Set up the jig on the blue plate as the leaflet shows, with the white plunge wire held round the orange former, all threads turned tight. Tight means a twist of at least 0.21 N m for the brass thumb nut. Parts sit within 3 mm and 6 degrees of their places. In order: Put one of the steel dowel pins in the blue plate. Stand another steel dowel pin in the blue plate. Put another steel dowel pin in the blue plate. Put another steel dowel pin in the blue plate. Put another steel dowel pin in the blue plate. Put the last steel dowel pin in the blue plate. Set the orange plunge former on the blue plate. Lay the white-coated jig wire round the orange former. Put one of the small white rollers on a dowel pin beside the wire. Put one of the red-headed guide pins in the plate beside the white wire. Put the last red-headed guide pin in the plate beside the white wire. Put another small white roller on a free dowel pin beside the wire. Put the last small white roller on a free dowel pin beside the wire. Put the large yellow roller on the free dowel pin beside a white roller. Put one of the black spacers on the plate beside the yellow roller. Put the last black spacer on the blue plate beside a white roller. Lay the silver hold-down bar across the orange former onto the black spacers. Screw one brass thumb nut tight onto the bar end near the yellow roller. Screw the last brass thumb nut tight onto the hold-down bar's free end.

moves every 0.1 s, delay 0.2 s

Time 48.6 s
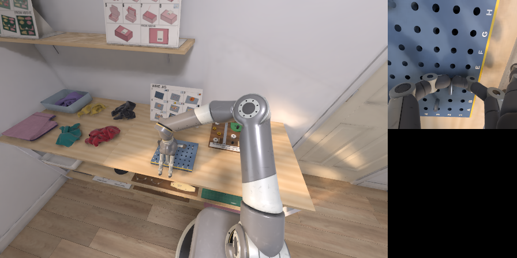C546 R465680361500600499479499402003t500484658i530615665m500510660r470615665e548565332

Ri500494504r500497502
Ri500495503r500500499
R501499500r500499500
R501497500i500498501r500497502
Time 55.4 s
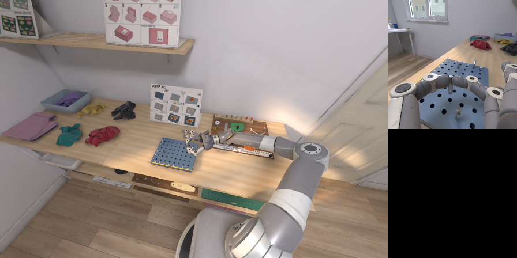C546 R489667371403514482482500598002t500484658i530605671m500510660r470606671e616612318

hold
hold
hold
R499499501
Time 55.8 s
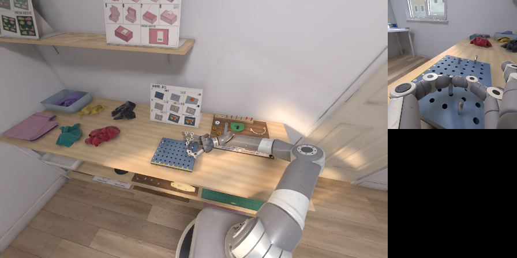C546 R489671371402514483483500599002t500484658i530605671m500510660r470606671e616615318

R498500501
R498502501
R499503500
hold
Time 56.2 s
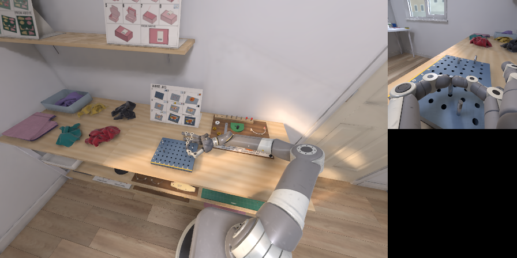C546 R489671372402514483483500599002t500484658i530605671m500510660r470606671e615615319

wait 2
R500501500
R499501499
R499502499
R500503500
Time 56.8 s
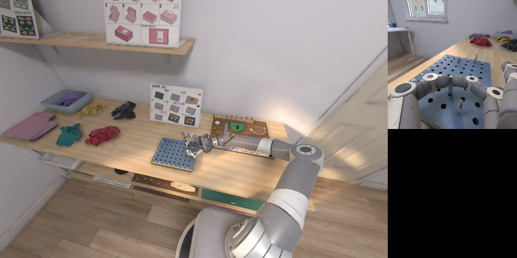C546 R488672371402514483483500599002t500484658i530605671m500510660r470606671e615615319

R500503500
R500502500501500499500
R501501500501500498500
R502501500500500497500
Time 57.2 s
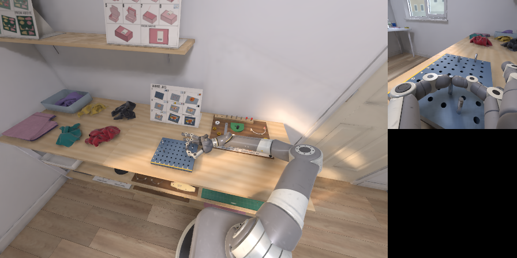C546 R488673371402514483483500599002t500484658i530605671m500510660r470606671e615616319

R502501500500500496500
R502500500501500496500
R502501500501500497500
R502501500500500497500
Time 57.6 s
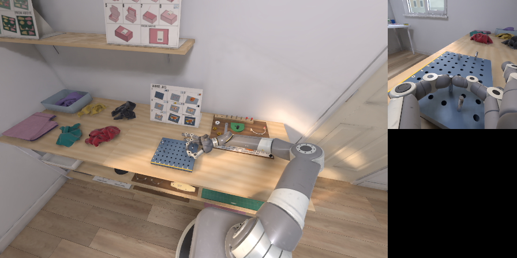C546 R489673371403519483483500599002t500484658i530605671m500510660r470606671e614612319

R501502500500500497500
R500502500501500497500
hold
hold
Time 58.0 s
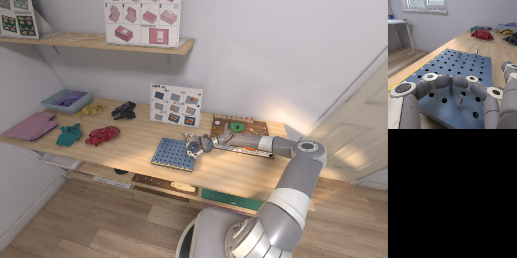C546 R490674371404523483483500599002t500484658i530605671m500510660r470606671e614609320

Rt500502499m500497498
Rt500501500m500499500
Rt500499500m500501500
Rt500498500m500502500
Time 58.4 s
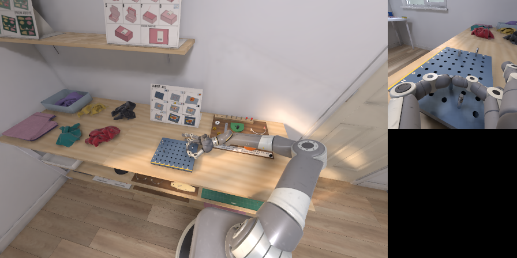C546 R490674371404524484483500599002t500484658i530605671m500510660r470606671e614608320

Rt500496500m500504500
Rt500496500i500508495m500507500r500508495
Ri500513491r500513491
Rt500499500i500514490r500514490
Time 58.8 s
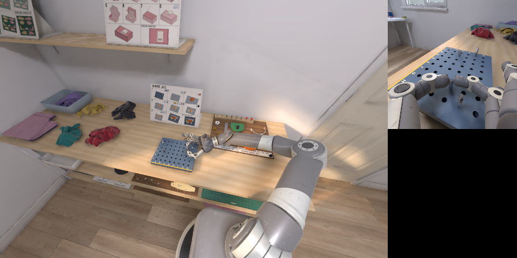C546 R490674371404524484483500599009t500481658i530607670m500514660r470607670e614608320

Ri500511492r500510492
Ri500507494r500507494
hold
Ri500502498
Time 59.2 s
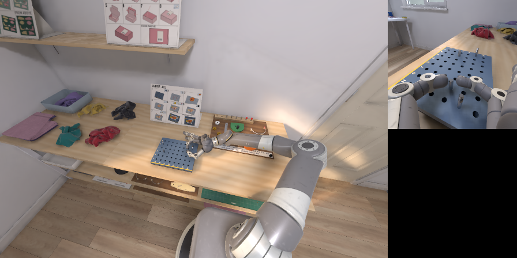C546 R490674371404524484483500599014t500480658i530622659m500517660r470622659e614608320

hold
Rr500501499
hold
R500496500
R500490500
R500486500
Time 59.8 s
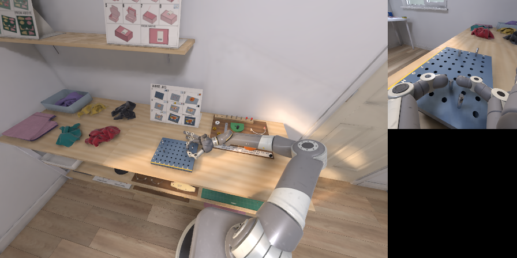C546 R490674371404524484483500599014t500480658i530624657m500517660r470625657e614608319

R500484500
R500480500
R500478500500500498500
R500482500502499489500e495468495
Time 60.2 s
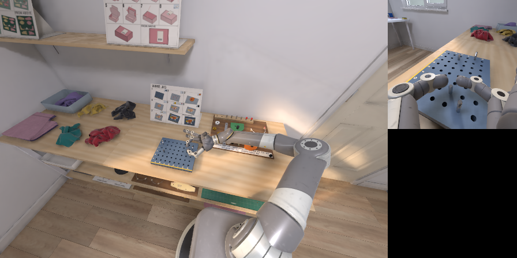C546 R490666371404524484483500599014t500480658i530624657m500517660r470625657e614603318

R499485500504499479500e489454494
R498486500505500473500e481444493
R498487499505500472500e473441494
R497487500505500472500e467444494
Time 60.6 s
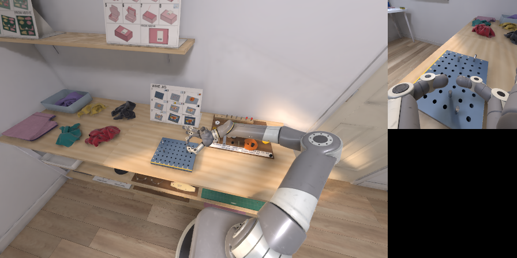C546 R489660371415550485483500598014t500480658i530624657m500517660r470625657e609584316

R497487499505500472500e461447494
R497488499505500473500e452448493
R497489500504500476500e449452492
R498493500502500485500
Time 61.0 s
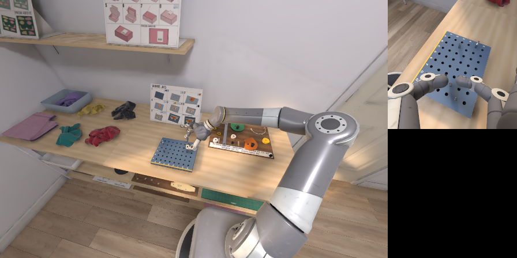C546 R489655371442581490483500599014t500480658i530624657m500517660r470625657e592560313

hold
hold
hold
hold
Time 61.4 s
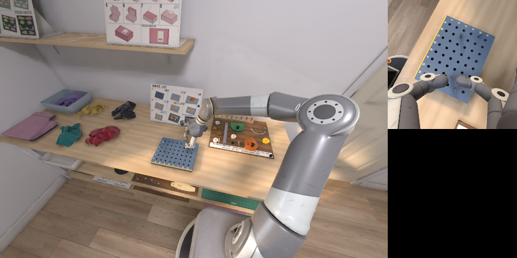C546 R489653371454588492483501599014t500480658i530624657m500517660r470625657e583553311

hold
Rt500498503m500503503
Rt500483514m500518513
Rt500459521m500544520
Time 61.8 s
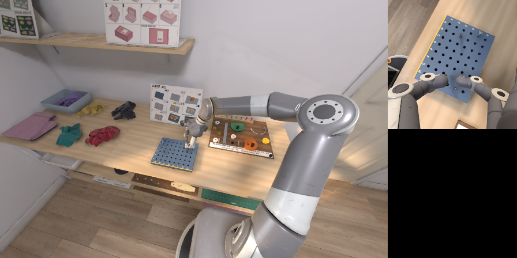C546 R489653371453588492483500599018t500479660i530624657m500519663r470625657e584553312

Rt500441516m500559515
Rt500445505m500552504
Rm500531497
Rt500482495
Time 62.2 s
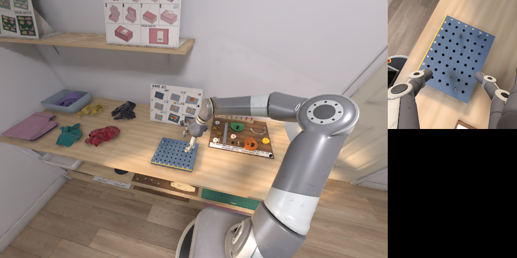C546 R489653371453588492483500599129t500425681i530624657m500577681r470625657e584553312

hold
hold
R507492507501505500500t500506499m500492499
R514485514501511500500t500511500m500489500
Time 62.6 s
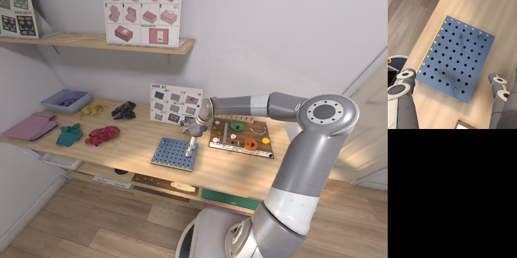C546 R489653371453588492483500599152t500409676i530624657m500590679r470625657e584553312

R519488518500515500500t500511499m500490499
R522495522500517500500t500509499m500489499
R523500524501518500500t500507500m500489500
R523501523501518500500t500506500m500488500
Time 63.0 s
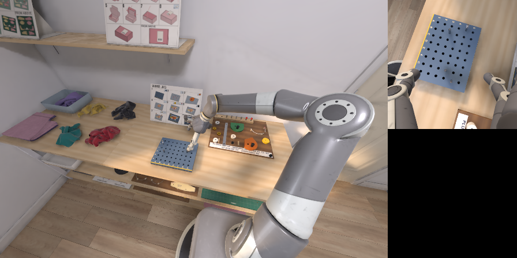C546 R498649381453588504508500600128t500422676i530624657m500573678r470625657e585549306

R522501523501518500500t500507500m500488500
R523501524501518500500t500507500m500488500
R523501523501518499500t500508500m500488500
R522501523501518499500t500508500m500488500e495495497
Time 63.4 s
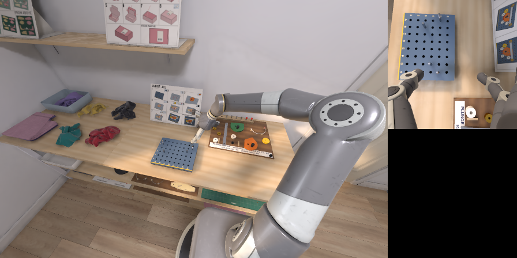C546 R507650390455588516532499595108t500429676i530624657m500561678r470625657e584546303

R521501523501518499500t500509500m500488500
R522502523501518500500t500509500m500488500
R521502523501518500500t500510500m500488500
R522501523501518499500t500510500m500488500
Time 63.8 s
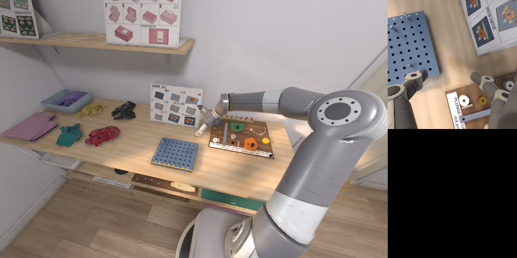C546 R517650401462588528556498583085t500438676i530624657m500546678r470625657e581544302

R522501523501518498500t500510500m500488500
R522501523501518499500t500509500m500488500
R522501524501518499500t500511500m500488500
R522501524501518499500t500512500m500488500
